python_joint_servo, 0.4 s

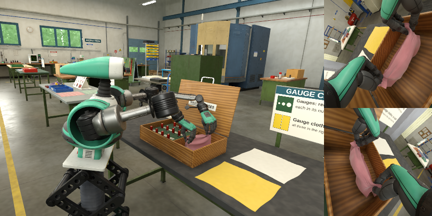R joints 117 5 -108 94 -110 83 -73, 503 80 109, 2 -2 -100, 97 -25 2, 0, tips 16 33 124, 21 47 125, 7 45 125, -13 47 122, -27 49 109. L joints 102 40 -96 66 119 -60 -61, 643 183 112, 17 7 -98, -24 97 3, 0, tips 14 -39 122, 22 -44 124, 3 -46 125, -13 -47 122, -28 -49 110. Torso joints 228. Base. Camera 261 -986 573, 7 97 -25, 100 -7 3
right.servo_j([2.034, 0.080, -1.883, 1.640, -1.922, 1.443, -1.281])
right.gripper.move(0.000)
right.move_thumb(0.016, 0.033, 0.124)
right.move_index(0.021, 0.047, 0.125)
right.move_middle(0.007, 0.045, 0.125)
right.move_ring(-0.013, 0.047, 0.122)
right.move_little(-0.027, 0.049, 0.109)
left.servo_j([1.786, 0.706, -1.678, 1.156, 2.071, -1.045, -1.072])
left.gripper.move(0.000)
left.move_thumb(0.014, -0.039, 0.122)
left.move_index(0.022, -0.044, 0.124)
left.move_middle(0.003, -0.046, 0.125)
left.move_ring(-0.013, -0.047, 0.122)
left.move_little(-0.028, -0.049, 0.110)
torso.move(0.228)
base.move(0.000, 0.000, 0.000)

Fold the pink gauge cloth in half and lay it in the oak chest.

right.servo_j([2.002, 0.005, -1.903, 1.623, -1.947, 1.452, -1.225])
right.move_thumb(0.018, 0.057, 0.114)
right.move_index(0.019, 0.032, 0.118)
right.move_middle(0.005, 0.039, 0.122)
right.move_ring(-0.013, 0.048, 0.121)
left.servo_j([1.739, 0.793, -1.669, 1.238, 2.063, -1.005, -1.103])
left.move_thumb(0.018, -0.059, 0.113)
left.move_index(0.019, -0.032, 0.117)
left.move_middle(0.005, -0.039, 0.121)
